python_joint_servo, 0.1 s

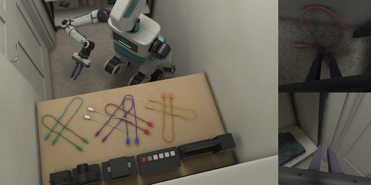R joints 47 52 -55 141 20 -90 68, 498 -200 655, 82 0 -57, 0 -100 0, 18. L joints -19 9 21 44 13 -33 123, 47 431 31, -10 11 -99, 48 87 5, 21. Torso joints 19. Base. Camera 906 535 2255, -34 -17 -93, -56 83 5
right.servo_j([0.825, 0.914, -0.953, 2.454, 0.352, -1.579, 1.189])
right.gripper.move(0.018)
left.servo_j([-0.330, 0.160, 0.360, 0.773, 0.224, -0.584, 2.143])
left.gripper.move(0.021)
torso.move(0.019)
base.move(0.000, 0.000, 0.000)

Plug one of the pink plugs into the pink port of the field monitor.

right.servo_j([0.824, 0.914, -0.953, 2.454, 0.351, -1.579, 1.189])
left.servo_j([-0.258, 0.178, 0.353, 0.620, 0.240, -0.504, 2.113])
